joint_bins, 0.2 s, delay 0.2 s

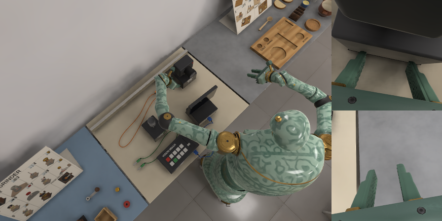R joints 80 26 -66 107 -150 76 8, 582 15 972, 53 54 -65, 72 -70 1, 33. L joints 101 75 -105 71 -73 67 -82, 557 504 869, 37 -40 -84, -73 -69 1, 64. Torso joints 244. Base. Camera -100 491 2129, 33 5 -94, 4 -100 -4

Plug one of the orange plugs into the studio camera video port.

128 128 128 128 128 128 128 76 128 125 128 133 124 119 146 148 128 128 128 128
